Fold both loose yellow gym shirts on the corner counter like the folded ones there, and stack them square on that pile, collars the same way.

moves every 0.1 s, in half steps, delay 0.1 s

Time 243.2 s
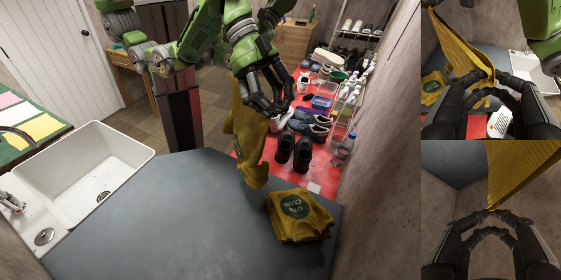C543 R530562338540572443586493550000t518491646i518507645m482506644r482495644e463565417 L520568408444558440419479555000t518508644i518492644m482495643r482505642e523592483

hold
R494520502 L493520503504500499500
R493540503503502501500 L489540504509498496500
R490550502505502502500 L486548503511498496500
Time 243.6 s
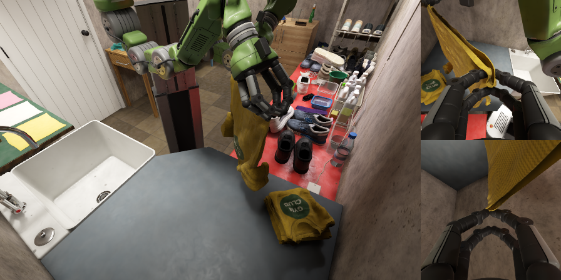C543 R530565338539572443586493550000t518491646i518507645m482506644r482495644e463566417 L519572409445559441419478554000t518508644i518492644m482495643r482505642e522593483

R487548501 L486546501510500498500
R482550498503500501500 L483546500510500498500
R482548498505502502500 L480546499510498498500
R480546497505502502500 L478544500510498498500
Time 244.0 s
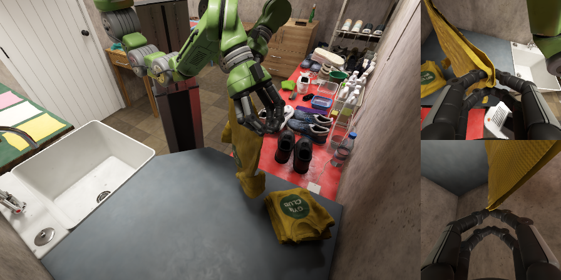C543 R528576338538574445587492549000t518491646i518507645m482506644r482495644e461574418 L516582409446565446418475552000t518508644i518492644m482495643r482505642e518596486

R478546498505502502500 L478544500510500498500
R478546498 L478544498510500498500
R475546497505502502500 L478546498510500498500
R473546496505502502500 L473544498508500499500
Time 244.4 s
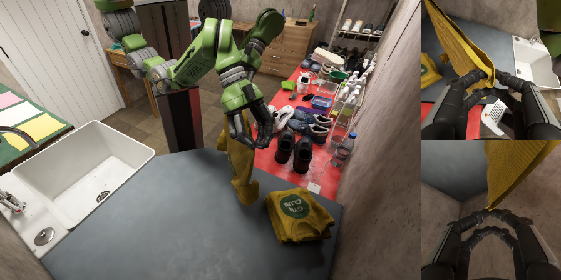C543 R524587337536577447588492548000t518491646i518507645m482506644r482495644e458580418 L512593408447569451417472549000t518508644i518492644m482495643r482505642e515601487

R470544495505504502500 L469542497508498499500e484516508
R464546495505504502500 L464542497510498498500e481512507
R457544495505504502500 L460542496510500498500
R455544494505504502500 L455542494510500498500
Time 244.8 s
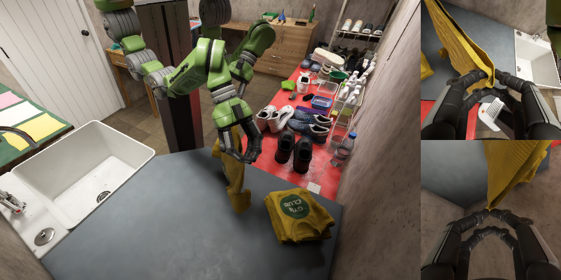C543 R516598335533580449589492545000t518491646i518507645m482506644r482495644e453588418 L504604407448573456417469546000t518508644i518492644m482495643r482505642e510605489

R452544493505504502500 L452542493508500499500
R450544492507506502500 L448542492508500499500
R450544492507506502500 L448542492508500499500
R447544491505506502500 L448540492508498499500
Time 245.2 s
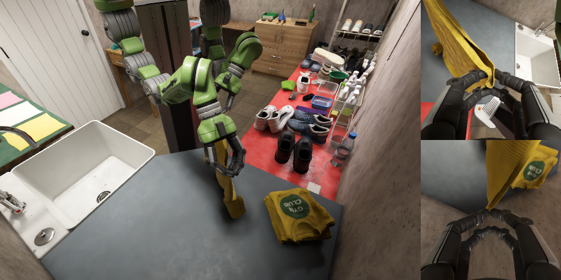C543 R505608333530582452591491541000t518491646i518507645m482506644r482495644e447594419 L494613405449577461417467544000t518508644i518492644m482495643r482505642e506610489

R447544491506506504500 L448540494508498499500
R448544492506506504500 L448542494508500499500
R450544494505504502500 L450542494508500499500
R452544493505504502500e487510499 L452542493508498499500e488522492
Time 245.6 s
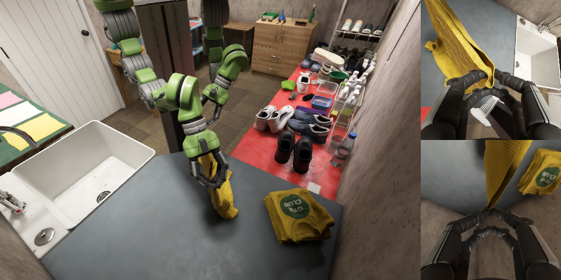C543 R495617331526585454592492537000t518491646i518507645m482506644r482495644e443597419 L484622403450579466416465541000t518508644i518492644m482495643r482505642e504612489

R454544492505504502500e477518501 L455544494508498499500e495514491
R455546494504504500500e489512498 L455544494508498499500e490516495
R455548494504506500500e477520502 L455544494506498500500e494508496
R455546494504506500500 L455544494506498500500
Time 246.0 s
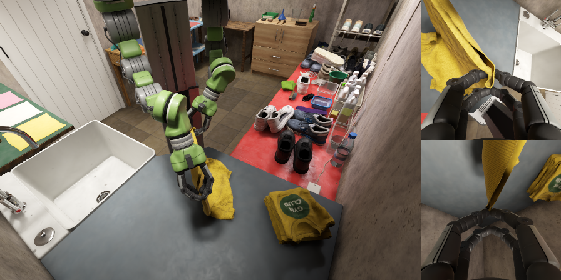C543 R486627329524587457594491534000t518491646i518507645m482506644r482495644e437602419 L474632401451582470415463538000t518508644i518492644m482495643r482505642e501616488

R454546492505504502500 L454546497506498500500
R454546492505504502500 L454544497506498500500
R455546494503504503500 L455544494506498500500
R455548494503506503500 L455546494509498501500
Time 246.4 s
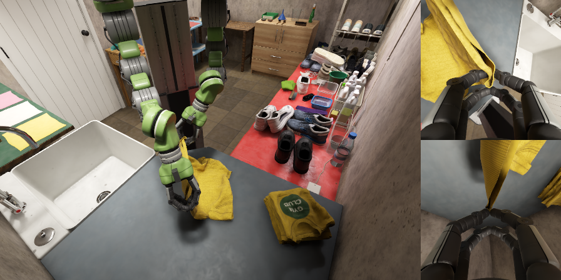C543 R474639327521589459595491530000t518491646i518507645m482506644r482495644e431607420 L463643399452584475414461534000t518508644i518492644m482495643r482505642e498618487

R455546494505506502500 L455544494507498502500
R455544494505504502500 L457542493506496500500
R455542494503504503500 L455540494506496500500
R454540492503504503500 L455540496506498500500
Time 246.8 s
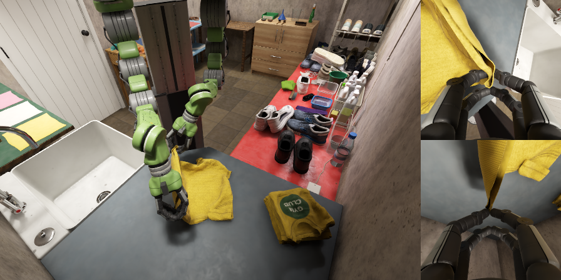C543 R466649325518591462596492527000t518491646i518507645m482506644r482495644e428609420 L454652398452585479414459530000t518508644i518492644m482495643r482505642e496619485

R455540494505502502500 L455540496506498500500
R455538494505502502500 L455538494507496502500
R455538494505504502500 L455536494507496502500
R454538492505504502500 L455536494507496502500
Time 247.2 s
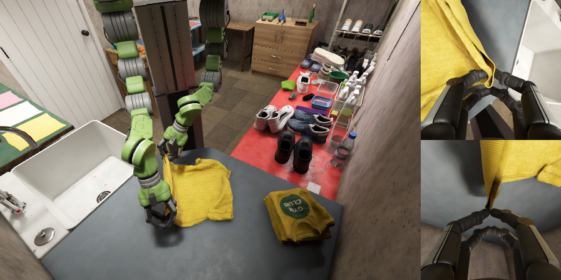C543 R455658323516592465597493524000t518491646i518507645m482506644r482495644e425610419 L444661396453586483413458526000t518508644i518492644m482495643r482505642e493620481

R455538494505504502500 L455536494507496502500
R455536494503504503500 L455534494507496502500
R455536494503502503500 L453534495507498502500
R455534494506502504500 L455532494507498502500
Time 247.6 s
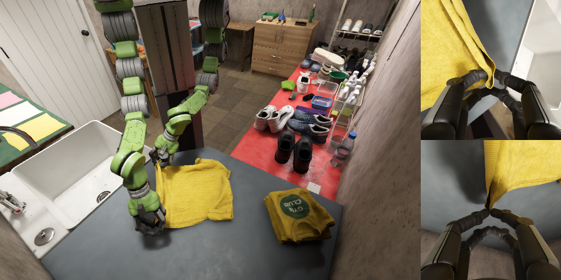C543 R445667321514594468597493521000t518491646i518507645m482506644r482495644e421611417 L434669394452587487413456521000t518508644i518492644m482495643r482505642e489619476

R455530494 L457530493507496502500
R459528494503502503500t500513494i500483492m500484492r500516492 L459526494505496502500
R462526496503502503500t500511495i500485493m500486493r500514493 L460524496504496500500
R464522497503502503500 L462522496504496500500
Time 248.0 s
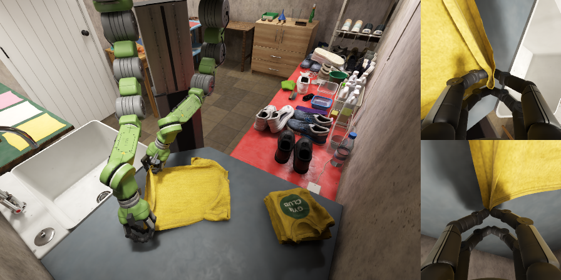C543 R435675319511595472598495520000t518491646i518506645m482506644r482495644e417609413 L423677392452587491413454516000t518508644i518492644m482495643r482505642e483617469

R464518495503500503500 L464520497503496501500
R466518496503500503500 L466516496502496499500
R467516498 L467516498502496499500
R469514497501500502500 L469514497
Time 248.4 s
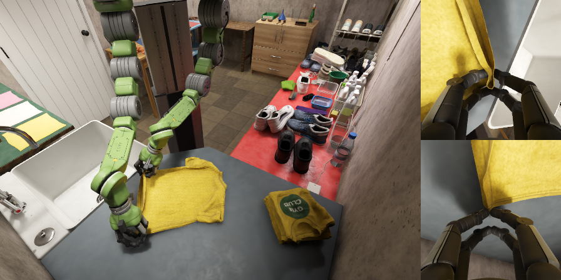C543 R428679317509596474598496519000t518491646i518506645m482506644r482495644e415607411 L416681391453588492412454513000t518508644i518492644m482495643r482505642e479615466

R471510498501500504500 L471510498500498500500
R483504500 L485504499500498500500
L496500501
R501496504500500500500 L501498504
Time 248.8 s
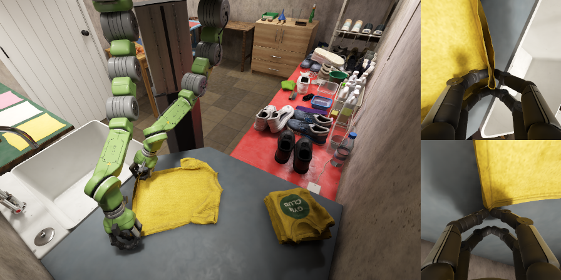C543 R422681317508596475598497519000t518491646i518506645m482506644r482495644e413606409 L411683390453588492412454511000t518508644i518492644m482495643r482505642e476613463

hold
hold
R501498504
R503498503
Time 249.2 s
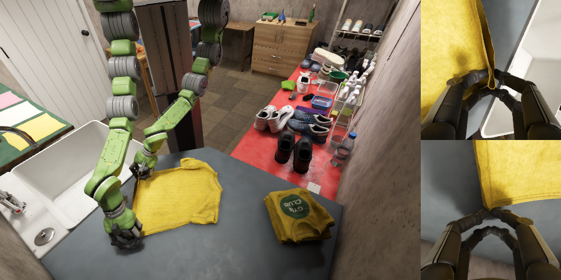C543 R423681317508596475598497519000t518491646i518506645m482506644r482495644e413606409 L411683390453588492412454511000t518508644i518492643m482495643r482505642e476613463

R504498505
R504496505
hold
hold
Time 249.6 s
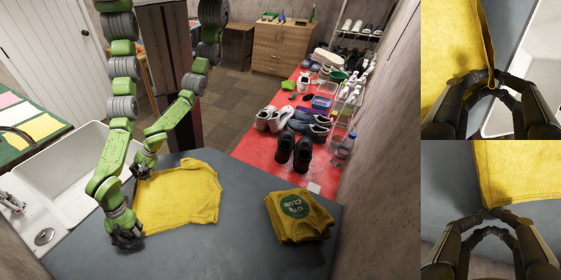C543 R423681317508596475598497519000t518491646i518506645m482506644r482495644e413606409 L411683390453588492412454511000t518508644i518492643m482495643r482505642e476613463

hold
Ri500486493m500487494r500513494 L499498503501500502500t500480489i500529483m500526484r500475485
Rt500507497i500492496m500493497r500507497 L499496503t500482490i500526485m500524486r500477486
R501498502t500499500i500502500m500503501r500497501 L500496504t500487494i500519491m500517492r500484492
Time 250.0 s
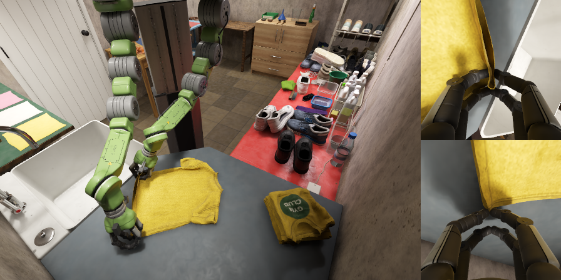C543 R423681317508596475598497519000t518491646i518507645m482506645r482495645e413606409 L411683390452587492412453511000t518508644i518492644m482495643r482505643e476613463

R498496501t500496501i500506502m500507502r500492502 L498496505499498503500t500499500i500504499m500501500r500499500
Rt500492501i500511502m500510502r500489502 L495496504t500507502i500492502m500490503r500511503
R499496503t500496500i500506501m500505501r500494501 L495496504t500507502i500491503m500490503r500510503
R498496501t500494500i500508500m500508500r500492500 L494494502501500502500t501511502i500486503m500488503r500512503
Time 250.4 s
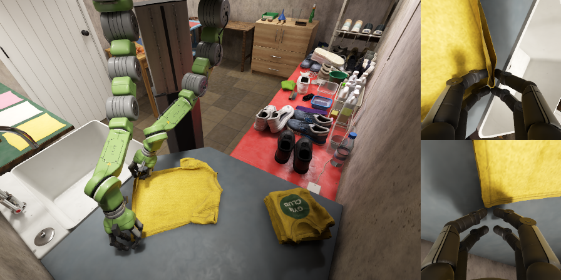C543 R423681316508596475598497519013t518485647i518514647m482513646r482486647e413605408 L410683390451587492413452510006t518512646i518490645m482490645r482510645e476613463

R496496501t500498500i500502500m500503500r500497500 L493496503t500504500i500494501m500495501r500505501
R496496501t500493500i500507500m500508500r500493500 L493496503499500503500t500506500i500493500m500492500r500508500
R494494502t500497500i500503500m500503500r500497500 L491496504499498503500t500501500i500499500m500497500r500503500
R490482502499500498500t500495500i500506500m500506500r500494500 L486496503t500504500i500496500m500495500r500505500
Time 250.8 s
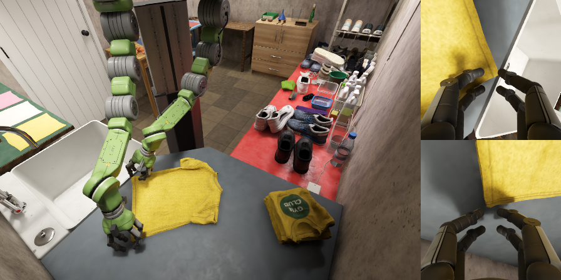C543 R422681316508596475598497519025t518479647i518520646m482520646r482480647e412605408 L408682390450586491414451510026t518521647i518479647m482480647r482520646e475613463

R485468499501498497500t500498500i500503500m500503500r500497500 L481496501501500504500
R478452498501496497500t500497500i500504500m500504500r500496500 L476496499500500504500t500503500i500497500m500497500r500503500
R473440496501496497500t500498500 L471496498499498503500t500502500i500498500m500497500r500503500
R471436498501496497500t500497500i500503500m500503500r500497500 L477494501499498503500t500502500i500498500
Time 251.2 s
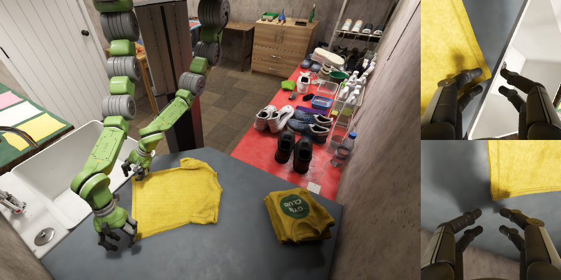C543 R417672315511596476598495521033t518476647i518524647m482524647r482476647e409603407 L402682390448585491415449509032t518524646i518476647m482476647r482524646e472611461

R474432499501496497500 L484492504501500504500t500502500i500498500m500498500r500502500
R481438505502490499500m500502500 L495484504501506502500
R484442508503486501500t500498500i500502500m500502500r500498500 L507476506498512501500t500502500i500498500m500498500r500502500
R486444514503486501500 L518466508499514498500
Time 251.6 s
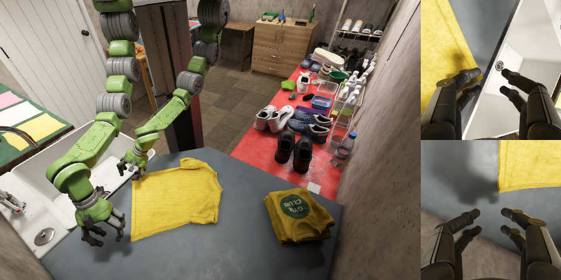C543 R412659315513597477596494528037t518473647i518527647m482527647r482473647e407600407 L400679390447584493416448513036t518526647i518474647m482474647r482526646e472610460

R486444518503486501500t500498500i500502500m500502500r500498500 L525456510499516498500t500502500i500498500m500498500r500502500
R488444524504484500500 L530442510499516498500
R489448526504484500500i500501500 L533444513501514497500
R494468517 L523462510502508499500
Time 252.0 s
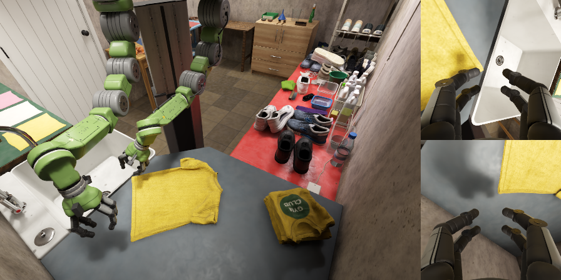C543 R409647319515597481592493538041t518471647i518528647m482529647r482472647e405598408 L406668392448585499417449522039t518528647i518472647m482472647r482528646e475609461

R499490509
L503498501500502500500
hold
hold
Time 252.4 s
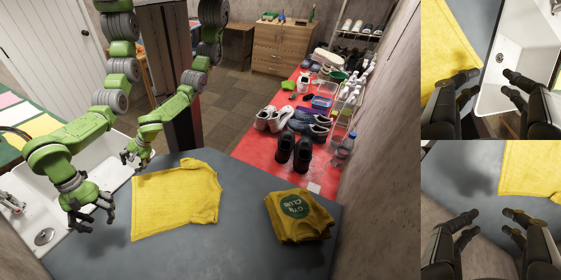C543 R409646320515597482592493539041t518471647i518529647m482529647r482471647e404598408 L407667392448585500417449524040t518528647i518472647m482472647r482528646e475609461

hold
hold
L502498506
R501494504 L502498506
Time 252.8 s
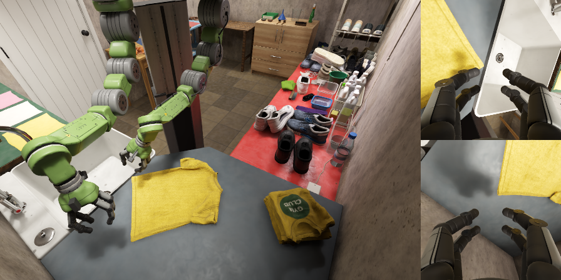C543 R409646320515597482592493539041t518471647i518529647m482529647r482471647e404598408 L408667392448585500417449524040t518528647i518472647m482472647r482528646e476609461

R501496504
hold
hold
hold
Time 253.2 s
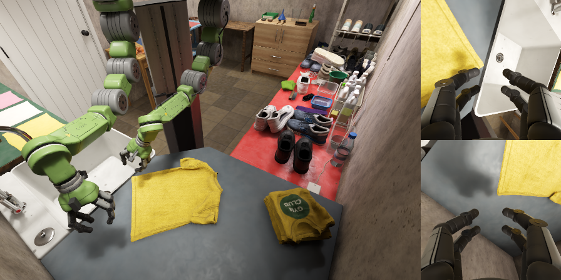C543 R409646320515597482592493539041t518471647i518529647m482529647r482471647e404598408 L408667392448585500417449524040t518528647i518472647m482472647r482528646e476609462

R498494522500488504500 L525482510495506493500i500499500m500499500r500501500
R496490538501476508500t500499500i500501500m500501500r500499500 L548468513492514486500t500501500
R497490546502472510500 L558464516490516485500
R497492546502472510500 L556464517490516485500t500501500i500499500m500499500r500501500
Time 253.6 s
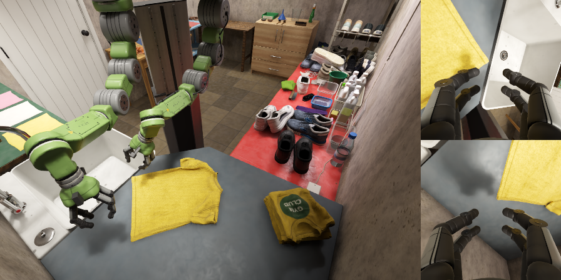C543 R408645324513598483587496549042t518471647i518529647m482529647r482471647e405599410 L414663394453588500416456531041t518528647i518472647m482472647r482528647e477609463

R498496546502472510500 L553466516491516482500
R498496544502472510500t500499500i500501500m500501500r500499500 L553468514491518482500t500501500i500499500m500499500r500501500
R498496544502470510500 L553472514491518482500r500501500
R498496544502472510500i500501500m500501500r500499500 L553474514491516482500t500501500i500499500m500499500r500501500
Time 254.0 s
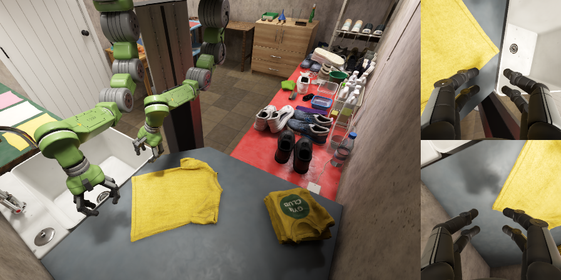C543 R407644335509599487572503569044t518470647i518530647m482530647r482470647e406602418 L427655397465594498416470546043t518530647i518471647m482471647r482529647e481608468

R498498546502472510500r500499500 L553476514492516484500m500499500r500501500
R498498546502472510500 L551478515490518485500t500501500i500498500m500498500r500501500
R500498545502472510500 L549484515489518483500i500499500r500501500
R500498545502472510500t500499500i500501500m500501500r500499500 L549488515491516482500m500499500
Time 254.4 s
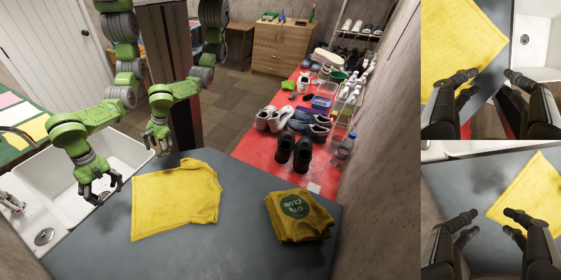C543 R406644343504599489558507581044t518470647i518530647m482530647r482470647e407604424 L437651399475597494419482556045t518530647i518470647m482469647r482530647e483608471

R498500546503474507500 L546490514497512486500
R500500545503474503500 L546492512501510491500t500501500i500499500r500501500
R502502544503474503500 L546494512501510491500e511504502
R503504546505474502500t500499500i500501500m500501500r500499500 L546494512501510491500
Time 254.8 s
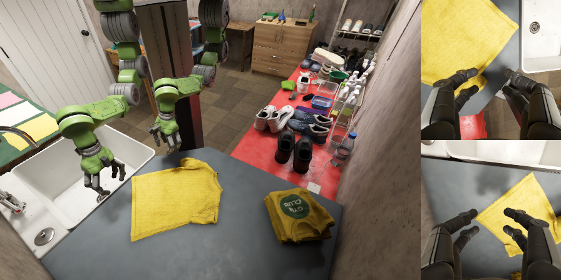C543 R406644354502600491538508592046t518469647i518531647m482531647r482469647e407605433 L449650402484599494424492565046t518531647i518469647m482469647r482531647e486609475

R504506548505474502500 L546494512503508492500
R505508547504474500500 L546494512503508492500i500499500m500499500r500501500
R505510547503474503500 L544496515503510490500
R506510549503474503500i500501500 L544494513501510491500
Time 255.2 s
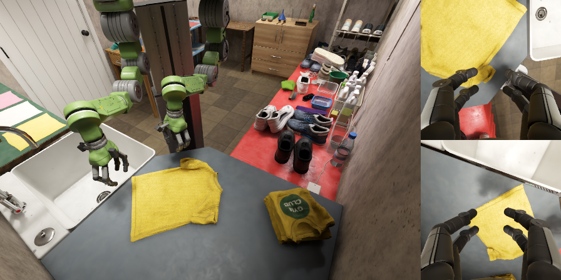C543 R407646363502600494521506598047t518468647i518532647m482532647r482468647e408606439 L458649404489599496428494569047t518531647i518468647m482469647r482531647e488609476

R508512548505474502500 L541496512502508493500
R508514548505474502500 L541496512502508493500t500501500m500499500r500501500
R508516548505474502500 L541498512503510490500
R510514548503474501500t500499500i500501500m500501500r500499500 L541498512503510490500t500501500i500499500m500499500r500501500
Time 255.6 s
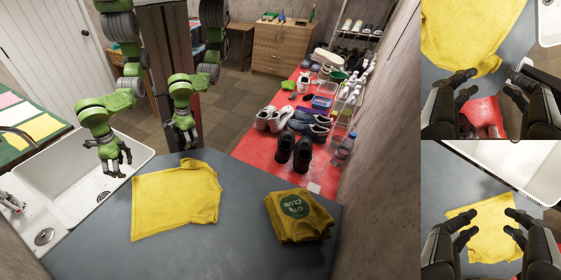C543 R408649373501600497501503600048t518468647i518532647m482532647r482468647e408607448 L467648406494600498433498574048t518532647i518468647m482468647r482532646e491608478

R510516548503474501500 L539498513502508493500t500501500
R509516546505476502500e502504521 L537496512502508493500e508490510
R507508529503486501500 L523498508e505490507
R502502512500494500500
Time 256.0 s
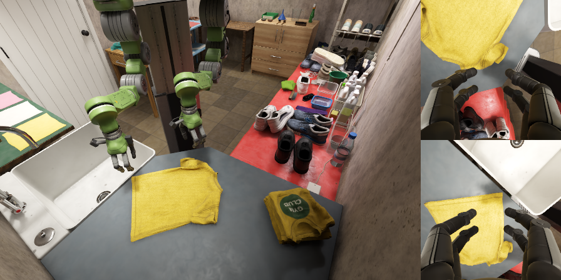C543 R410652382500600499482501598049t518467647i518533647m482532647r482468647e409608458 L475648408500600500437500578049t518533647i518467647m482467647r482533646e493607480

hold
hold
hold
hold
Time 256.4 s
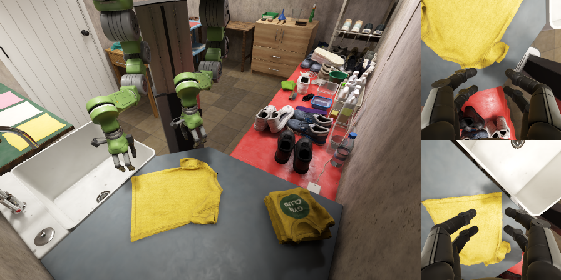C543 R410653382500600500482500598050t518467647i518533647m482533647r482467647e409609458 L475648408500600500437500578049t518533647i518467647m482467647r482533646e493607480

R501500504
R501500502
L501500502
hold
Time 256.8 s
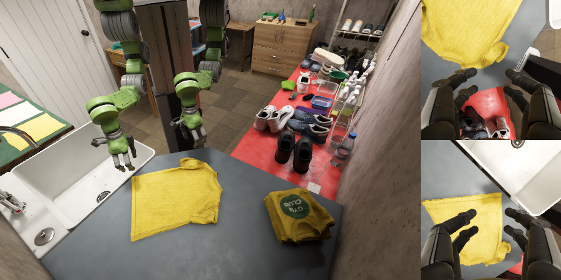C543 R410653382500600500482500598050t518467647i518533647m482533647r482467647e409609458 L475648408500600500437500578049t518533647i518467647m482467647r482533646e493607480

hold
hold
R501502504e501494502 L501504504
R501516504e500504500 L501516504e500514500
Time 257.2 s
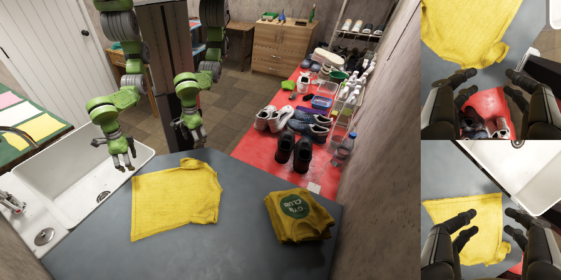C543 R410653382500600500482500598050t518467647i518533647m482533647r482467647e409608458 L475648408500600500437500578049t518533647i518467647m482467647r482533646e493607480

R501530504e500522500 L501530504e500526500
R501534502e500532500 L501534502e500532500
R501528502e499530498 L500528500e499530498
R501528502e499530498 L501528502e499530498
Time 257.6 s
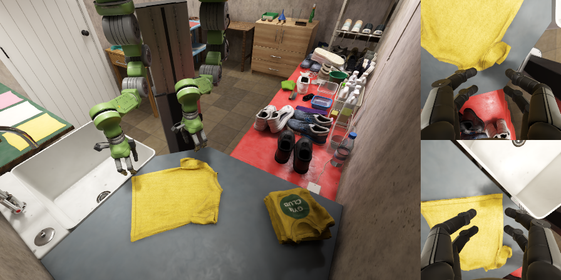C543 R410659382500600500482500598050t518467647i518533647m482533647r482467647e409612458 L475655408500600500437500578049t518533647i518467647m482467647r482533646e493611481

R501528502e499530498 L500528504e500530500
R501528502e499530498 L500528504e500530500
R501528504e499530498 L501528502e499530498
R501528504e500530500 L501528502e499530498
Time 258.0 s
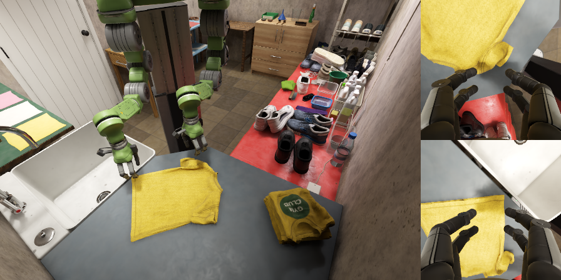C543 R410667382500600500482500598050t518467647i518533647m482533647r482467647e409621458 L475662408500600500437500578049t518533647i518467647m482467647r482533646e493620480

R501526502e499528498 L501528502e499530498
R501518502e500526496 L501520502e499526498
Re500516496 L501506502e500514496
Le499502498
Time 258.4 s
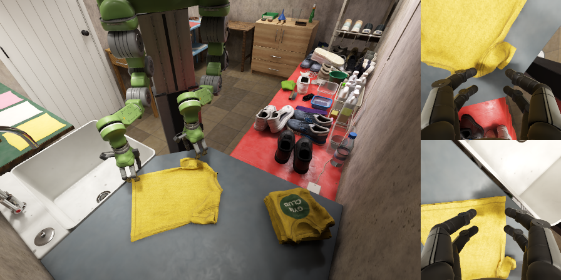C543 R410671382500600500482500598050t518467647i518533647m482533647r482467647e409626458 L475666408500600500437500578049t518533647i518467647m482467647r482533646e493625480

hold
hold
hold
R500502504 L489508500492510497500
